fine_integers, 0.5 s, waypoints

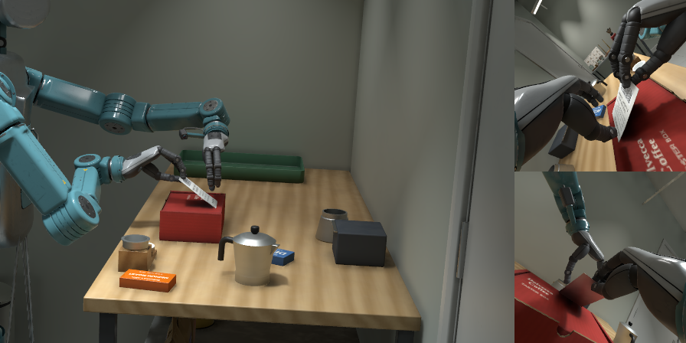R 505 -43 139, 85 -20 -48, 46 -14 87, 0, tips 16 42 123, 23 52 125, 5 53 124. L 584 -52 125, 2 -34 -94, 10 94 -34, 58, tips 15 -10 124, 21 -83 125, 4 -83 125. Base. Camera 297 -1983 548, 20 96 -19, 98 -19 6
50549,-4339,13893,17358,13297,8184,0,1594,4222,12309,2258,5188,12457,492,5347,12405,58394,-5241,12546,1552,30540,-5376,5792,1488,-1007,12429,2093,-8289,12513,371,-8310,12534,0,0,0

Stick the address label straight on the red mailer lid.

49469,-4035,11089,18537,14212,7263,0,1786,5611,11792,2052,4109,11962,493,4703,12060,58370,-8562,11288,1527,30505,-5370,5853,1505,-969,12434,2089,-8311,12513,376,-8317,12529,18,8,3
